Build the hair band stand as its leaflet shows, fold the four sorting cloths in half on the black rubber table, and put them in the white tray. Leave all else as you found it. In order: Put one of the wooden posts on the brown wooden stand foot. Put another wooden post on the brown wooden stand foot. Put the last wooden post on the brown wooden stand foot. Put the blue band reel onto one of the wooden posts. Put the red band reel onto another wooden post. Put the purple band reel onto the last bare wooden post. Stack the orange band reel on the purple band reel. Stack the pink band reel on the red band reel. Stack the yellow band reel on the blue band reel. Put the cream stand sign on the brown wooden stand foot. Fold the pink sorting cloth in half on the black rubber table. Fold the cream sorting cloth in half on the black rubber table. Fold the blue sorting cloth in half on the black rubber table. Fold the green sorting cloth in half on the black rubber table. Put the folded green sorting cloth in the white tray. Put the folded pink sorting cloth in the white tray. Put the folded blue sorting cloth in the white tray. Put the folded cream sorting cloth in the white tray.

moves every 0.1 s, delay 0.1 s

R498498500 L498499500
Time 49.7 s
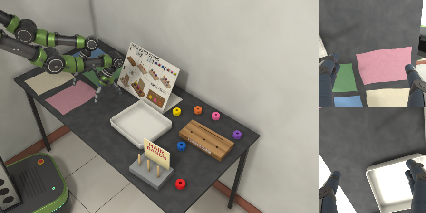C543 R425821605500600500584500554126t500425646i512574647m488574647e371734570 L390814636500600500416500446126t500575645i512426647m488426647e322733635

R497499500500499500500 L498500500500501499500
R497501499501498499500t500501500i500499500m500499500 L499501501500502498500t500499500i500501500m500501500
R495505498502496499500t500503501i500497501m500497501 L499502502499505495500t500496501i500503501m500503501
R493508497504493498500t500513504i500490503m500490503 L500504503498508492500t500489504i500509503m500509503
R490511496505490497500t500503501i500498501m500498501 L500506505498512489500t500497501i500503501m500503501
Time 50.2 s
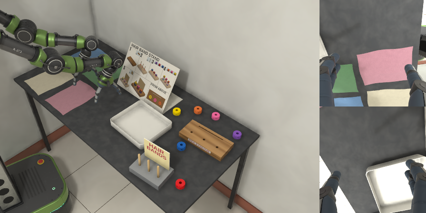C543 R425821605500600501583499556126t500426646i512573647m488573647e371735570 L391815636501600500415501447126t500574646i512427647m488427647e322734635

R487513494506488497500t500516504i500488503m500488503 L500508506498516487500t500486504i500511503m500511503
R485514493506486496500t500497497i500501498m500501498 L499507506498518486500t500502497i500500498m500500498
R484514492506485496500t500498497i500501498m500501498 L498507506498519486500t500494501i500504501m500504501
R483513492506484496500t500495496i500503497m500503497 L497505505499520486500t500484502i500512502m500512502
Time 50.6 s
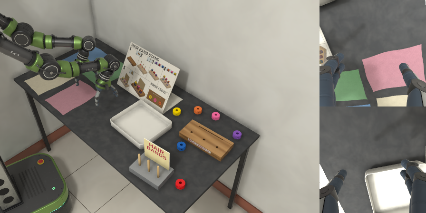C543 R422825603503600507576494565109t500438649i512564649m488564649e364741566 L391817637514599496409511461110t500563649i512436649m488436649e316739635

R483511491505484496500t500500499i500501499m500501499 L496504505499520486500t500501499i500498499m500498499
R482510490505484496500t500512503i500491502m500491502 L494503504500520487500t500494500i500505500m500505500
R481509489505484497500t500504500i500497500m500497500 L492502504500520488500t500510496i500494497m500494497
R480507488504484497500t500503499i500497499m500497499 L490501504501521488500t500504497i500498498m500498498
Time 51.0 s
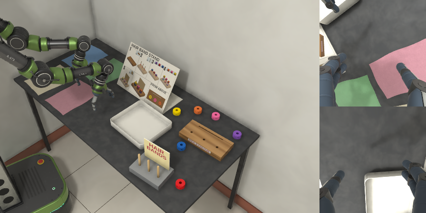C543 R417829601505599513563486576113t500435646i512565647m488565647e356748561 L391819639527596490405525481104t500560648i512438649m488438649e308745635

R479506487504484497500t500499498i500499498m500499498 L488500504501521489500t500503497i500499498m500499498
R478505486503484497500t500502499i500498499m500498499 L487499504502522489500t500499499
R477503486503484497500t500503500i500498500m500498500 L485498504502522490500t500497499i500503499m500503499
R477502485503484497500t500515502i500489502m500489502 L483497503503522491500t500497500i500504500m500504500
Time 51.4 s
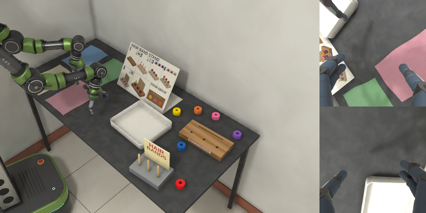C543 R411832597505598519548481585105t500439646i512561646m488561646e346754555 L388819640536592484407536502107t500562646i512438647m488438647e300750634

R476501484502484497500t500504500i500495500m500495500 L482496503503522491500t500495501
R475499483502484497500t500503500i500496500m500496500 L480495503504522492500t500483501i500512501m500512501
R475498483502483497500t500501499i500499499m500499499 L479495504505522492500t500495500i500503500m500503500
R475496482501483497500t500515499i500490500m500490500 L477494504505522493500t500486500i500511501m500511501
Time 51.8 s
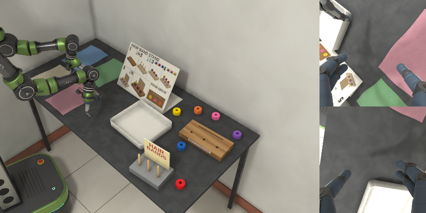C543 R404832593505597523532477592091t500447646i512554647m488554647e337758548 L383818641540589477414545525095t500555646i512443647m488443647e291754634

R474495481501483497500t500502500i500497500m500497500 L476494504505522494500t500503499i500499499m500499499
R474493480500484497500t500501500 L474493505506522495500t500500499i500500499m500500499
R474492479500484497500t500498500i500500499m500500499 L473493505506522495500t500504499i500498499m500498499
R474490478499484497500t500504500i500498500m500498500 L471492505507522496500t500499500i500501500m500501500
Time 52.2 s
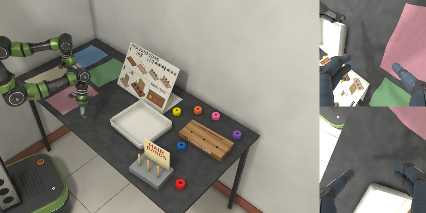C543 R396831587503597525514475596081t500452646i512550647m488550647e326760542 L376816642540587472426549547084t500549646i512448647m488448647e282757632

R474489478499483498500t500516498i500489500m500489500 L470491506507522497500t500492500i500505500m500505500
R474488477498483498500t500500499i500499500m500499500 L469490506508522498500t500497500i500502500m500502500
R473487476498483498500t500512498i500488499m500488499 L468490507508522498500t500487499i500510500m500510500
R473485475497484497500t500496501i500498500m500498500 L466489507509522499500t500501500i500504500m500504500
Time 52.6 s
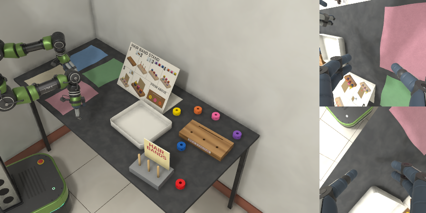C543 R388828580501597524496476597066t500461645i512544647m488544647e316761535 L367813644536588470442547567077t500545645i512451647m488451647e273760631

R473484475497484497500t500500501i500499500m500499500 L465489508510522499500t500493500i500506500m500506500
R474482475497484498500t500498500i500499500m500499500 L464488509510521500500t500504500i500502500m500502500
R474481474496484498500t500501500i500499500m500499500 L464487509510521501500t500501500i500501500m500501500
R474479473496484498500t500504500i500497500m500497500 L463486510510521502500t500502500i500502500m500502500
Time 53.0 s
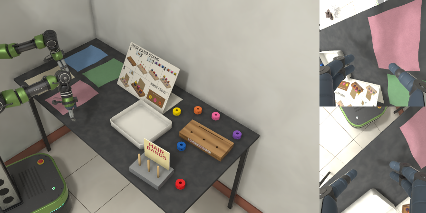C543 R380823572500598521478479595065t500460646i512542647m488542647e306760527 L357810646530591471461540583067t500541645i512456647m488456647e263761629

R474478472495484498500t500515498i500488499m500488499 L463485511511521503500t500499500i500501500m500501500
R474476472495484498500t500503500i500495500m500495500 L461484512511520503500t500495500i500503500m500503500
R475475472495484498500t500508499i500493500m500493500 L461483512512520504500t500483498i500512499m500512499
R476473472494485498500t500497501i500499501m500499501 L460481513512520505500t500497500i500505500m500505500
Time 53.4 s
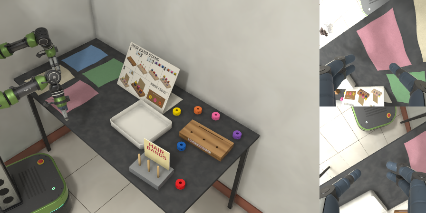C543 R372816564499599517461484591047t500469645i512534646m488534646e296758520 L345806650522594475480529594067t500542645i512458647m488458647e254761627

R476472471494485498500t500500501 L460480514513519506500t500493499i500506499m500506499
R476470471493485498500t500501500i500499500m500499500 L459478514513519506500t500504501i500501500m500501500
R477469470493485498500t500508499i500495499m500495499 L458477515513518507500t500500501
R479469471493486498500t500503499i500497499m500497499 L460477515512517507500i500501501m500501501
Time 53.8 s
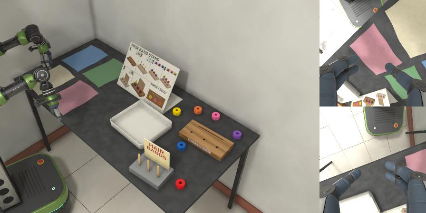C543 R365808555499599510447491584047t500468646i512533647m488533647e287754513 L333800655512598484499516599051t500533645i512465646m488465646e245760624

R481470473493488499500t500511497i500490498m500490498 L463478514512515507500
R485475478494490499500t500498500i500500501m500500501 L470481512510512506500t500497499i500502500m500502500
R489481485495492499500t500497501i500500501m500500501 L478485509508509505500t500500499
R493488490i500502501m500502501 L486491506
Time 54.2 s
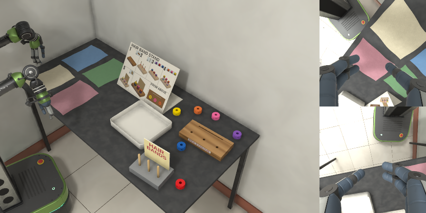C543 R359799546499600503435497576032t500477644i512526646m488526646e279749507 L321793659503600496516504599051t500534646i512466647m488466647e236759622

L493495503502503502500t500501500
hold
hold
hold
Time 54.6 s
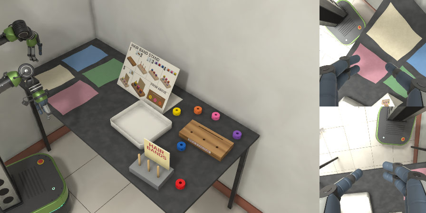C543 R357796544500600500432500573040t500471645i512528647m488528647e277747505 L317791661500600500521500598050t500534645i512467646m488467646e234758621

hold
B501498501
B503492502
B506485504
B509477506
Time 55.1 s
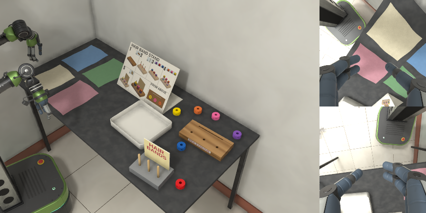C543 R358795543500600500432500573040t500471645i512528647m488528647e278747504 L317791661500600499521501598050t500534645i512467646m488467646e235758620

B513469508
B516461510
B518455512
B520450513
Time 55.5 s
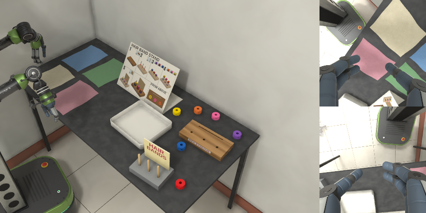C543 R369795538500600500430500572040t500471645i512528647m488528647e290747497 L326791654500600499518500598050t500534645i512467646m488467646e245758612

B523446514
B525442515
B526438516
B526436517
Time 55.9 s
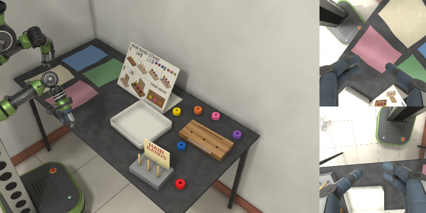C543 R391796528500600500427500569040t500471645i512528647m488528647e314747484 L344791642500600500514500599050t500534645i512467646m488467646e264758597

B527434518
B528434518
B528434518
B527436517
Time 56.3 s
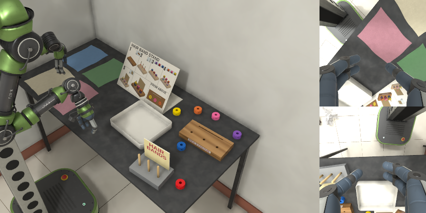C543 R419796517500600500424500565040t500471645i512528647m488528647e344747469 L365791629500600500509500600050t500534645i512467646m488467646e287758579

B526438516
B524441515
B522445515
B521450514
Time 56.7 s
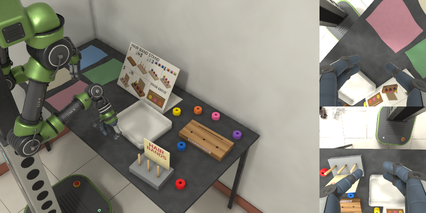C543 R446796508500600500421500561040t500471645i512528647m488528647e373747457 L387791617500600500504500600050t500534645i512467646m488467646e311758564

B519455512
B516461510
L498500501500500500500 B513468508
L497500501 B510476506
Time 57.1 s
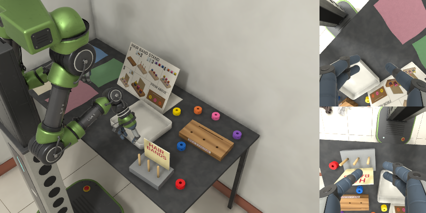C543 R466796503500600500418500558040t500471645i512528647m488528647e394747449 L403791609500600500500500600050t500534645i512467646m488467646e329758553

B506484504
B503491503
hold
hold
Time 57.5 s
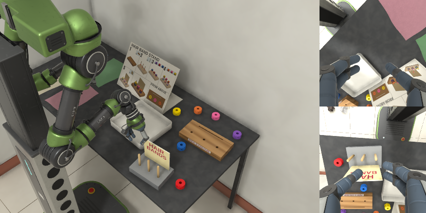C543 R473796501500600500418500557040t500471645i512528647m488528647e403747445 L409791607500600500499500600050t500534645i512467646m488467646e336758549

hold
hold
hold
hold
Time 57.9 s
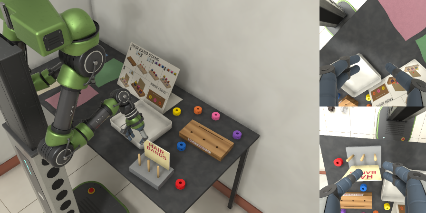C543 R472796501500600500418500557040t500471645i512528647m488528647e403747446 L408791607500600500499500600050t500534645i512467646m488467646e336758549

R500502499 L500502499
R500508500e500509500 L499508500e500509500
R499517500e500518500 L499518500e500518500
R499527500e500526500 L499527500e500526500
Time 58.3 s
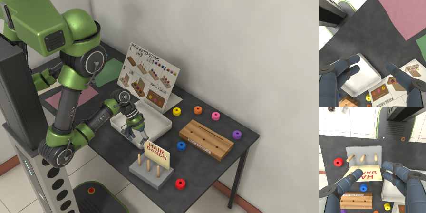C543 R473796501500600500418500557040t500471645i512528647m488528647e403748446 L408791607500600500499500600050t500534645i512467646m488467646e336759549

R500533500e500529500 L500533500e499529500
R500534500e500529500 L500533500e499529500
R500532500e500529500 L500531500e499529500
R500527500e500529500 L500527500e500529500
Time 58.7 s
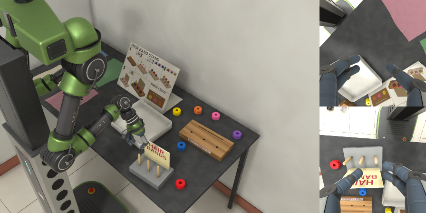C543 R473806501500600500418500557040t500471645i512528647m488528647e403756446 L408801607500600500499500600050t500534645i512467646m488467646e336767549

R500520500e500526500 L500520500e502527501
hold
hold
hold
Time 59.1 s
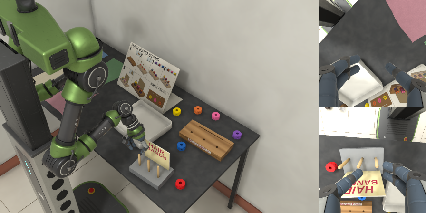C543 R473813501500600500418500557040t500471645i512528647m488528647e403764446 L408808607500600500499500600050t500534645i512467646m488467646e336775549

hold
R499502500500499500500
R500504502500497500500
R500508504500494500500t500504499i500496499m500496499
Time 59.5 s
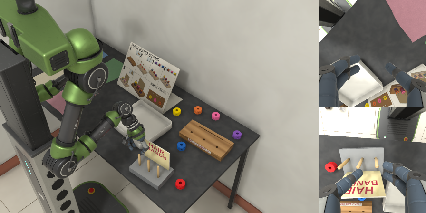C543 R473813501500600500417500556040t500471645i512528647m488528647e403765446 L408808607500600500499500600050t500534645i512467646m488467646e336776549

R501512507500491500500t500503500i500497500m500497500
R501516509500487500500t500507499i500494499m500494499
R502519511500485500500t500516495i500487497m500487497
R502519511500485500500t500503500i500497500m500497500
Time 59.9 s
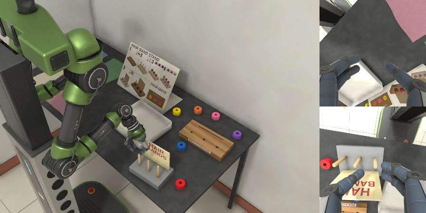C543 R473817503500600500412500548030t500476645i512524646m488524646e404765445 L408808607500600500499500600050t500534645i512467646m488467646e336776549

R502518510500487500500t500506499i500495499m500495499
R501514507500490500500t500492503i500505502m500505502
R501510505500492500500t500494502
hold
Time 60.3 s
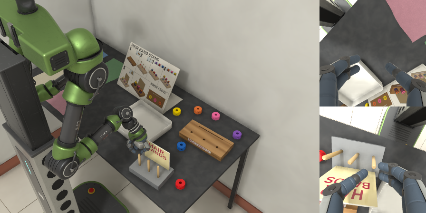C543 R474823506500600499406500535023t500480644i512520646m488520646e405765445 L408808607500600500499500600050t500534645i512467646m488467646e336776549

hold
hold
hold
R499501500
R500503500
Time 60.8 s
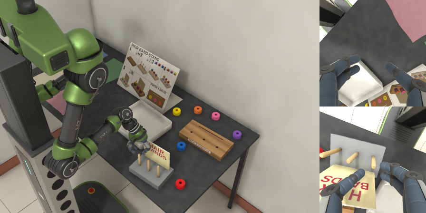C543 R474824507500600500405500532029t500476645i512522647m488522647e405765445 L408808607500600500499500600050t500534645i512467646m488467646e336776549

R500507500
R500511500
R500515500501500499500
R500518500
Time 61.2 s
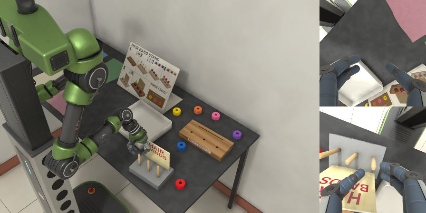C543 R474826507500600500405500532029t500476645i512522647m488522647e405765445 L408808607500600500499500600050t500534645i512467646m488467646e336776549

R499519500
R499520500
R500518500
R500516500
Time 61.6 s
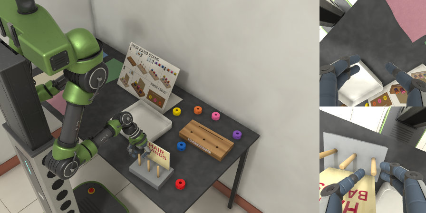C543 R474832507500600500405500532029t500476645i512522647m488522647e405765444 L408808607500600500499500600050t500534645i512467646m488467646e336776549

R500513500
R500509500
hold
hold
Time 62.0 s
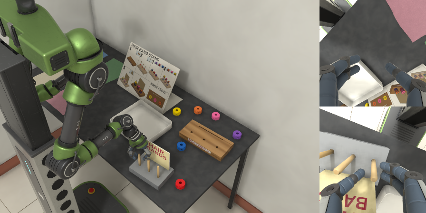C543 R474836507500600500405500532029t500476645i512522647m488522647e406766445 L408808607500600500499500600050t500534645i512467646m488467646e336776549

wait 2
Rt500505500i500495500m500495500
hold
Rt500505500i500495500m500495500
Rt500505500i500495500m500495500
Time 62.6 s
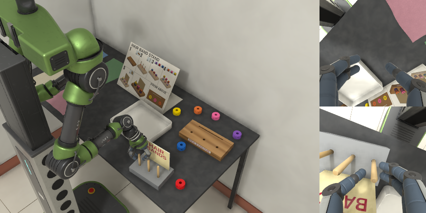C543 R474836507500600500405500532023t500479645i512520647m488520647e406766445 L408808607500600500499500600050t500534645i512467646m488467646e336776549

Rt500505500i500495500m500495500
Rt500505500i500495500m500495500
Rt500505500i500494500m500494500
Rt500505500i500494500m500494500
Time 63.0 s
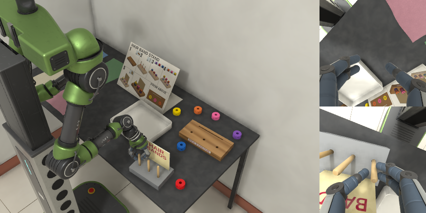C543 R474836507500600500405500532012t500485645i512514647m488514647e406766445 L408808607500600500499500600050t500534645i512467646m488467646e336776549

Rt500505500i500494500m500494500
Rt500505500i500494500m500494500
Rt500501499i500499499m500499499
Rt500506497i500495497m500495497
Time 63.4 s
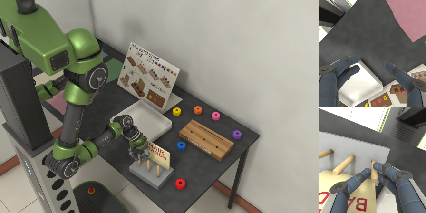C543 R474836507500600500405500532002t500489646i512509647m488509647e406766445 L408808607500600500499500600050t500534645i512467646m488467646e336776549

Rt500512494i500491495m500491495
Rt500515492i500488494m500488494
Rm500489495
Rt500510495
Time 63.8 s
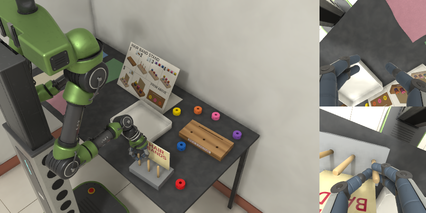C543 R474836507500600500405500532000t500494643i512504645m488506645e406766445 L408808607500600500499500600050t500534645i512467646m488467646e336776549

R499500500
hold
hold
R501500500
R502500499
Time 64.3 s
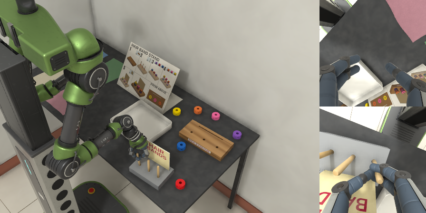C543 R474836507501600500405500532000t500496642i512503644m488502644e406766445 L408808607500600500499500600050t500534645i512467646m488467646e336776549

R504500499
R504500498
hold
Rt500492504i500502503m500502503
